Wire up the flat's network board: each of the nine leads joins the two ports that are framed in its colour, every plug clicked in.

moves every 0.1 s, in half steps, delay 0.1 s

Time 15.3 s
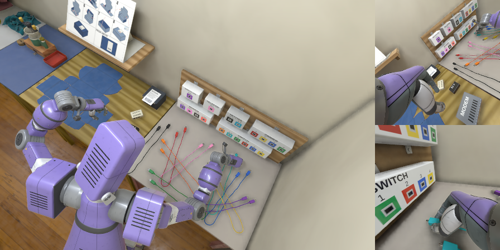C560 R606809377526579556590500457003t516534624i516560625m506544564r490542557e535785295 L411748400501600500423500437015t515475624i515432625m506457575r490460567e339747361

R500450500t501507498r500501500
R500460500m500500501e513488500
R500480500e509492498
hold
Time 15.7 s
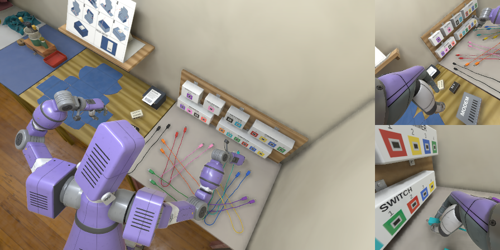C560 R606800377526579556590500457004t516534624i516560625m506545564r490543556e538782296 L411748400501600500423501437015t515475624i515432625m506457575r490460567e339747361

hold
hold
R491486502500502500500t501511497i501489497
R479472506499506498500t501512497m500500499
R459462518499510498500i502488496
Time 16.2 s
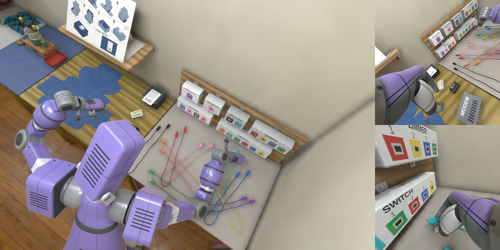C560 R605798378527579555590500456004t516534624i515560625m506545564r490543557e538782296 L411748400501600500423500437015t515475624i515432625m506457575r490460567e339747361

R441464532499514496500r500500499
R432470546499514496500t501513496i502486495
R434476555498514497500
R449484558498512497500t502512496i502488496e476486568
